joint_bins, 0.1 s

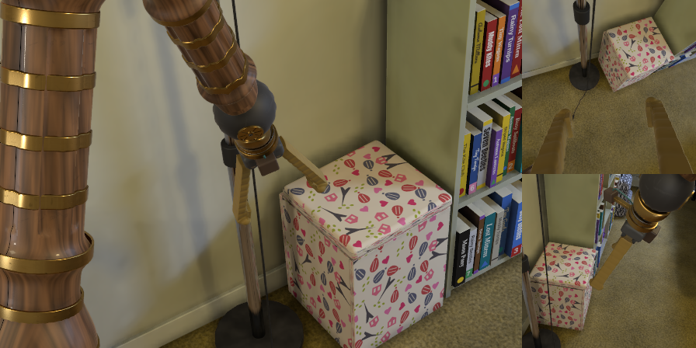R joints -24 22 133 57 4 81, 658 313 798, 33 22 -92, 89 -41 22, 128. Camera -40 -595 1832, 45 62 -65, 76 -64 -9

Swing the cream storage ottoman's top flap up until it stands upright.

132 135 121 115 133 145 160
